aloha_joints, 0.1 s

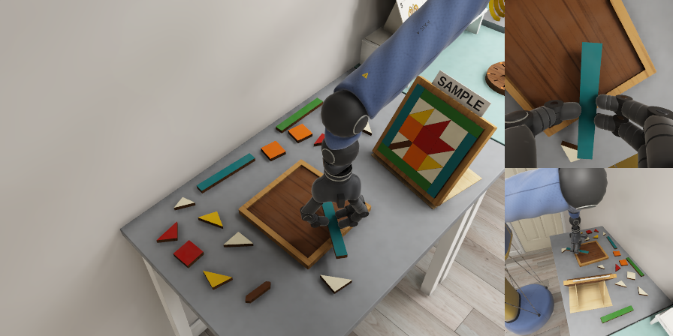R joints 108 31 -122 122 -64 2 -57, 619 -123 54, 0 -1 -100, -59 -81 1, 19, tips 0 -22 159, 15 19 160, -15 19 160. Torso joints 715. Base. Camera 203 461 1045, 52 -43 -74, -68 -73 -6
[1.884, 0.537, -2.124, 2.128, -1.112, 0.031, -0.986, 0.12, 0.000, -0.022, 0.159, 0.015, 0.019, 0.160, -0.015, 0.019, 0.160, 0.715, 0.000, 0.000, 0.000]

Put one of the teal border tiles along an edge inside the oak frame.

[1.882, 0.465, -2.124, 2.021, -1.088, 0.070, -1.265, 0.03, 0.000, -0.019, 0.158, 0.015, 0.016, 0.159, -0.015, 0.016, 0.159, 0.715, 0.000, 0.000, 0.000]
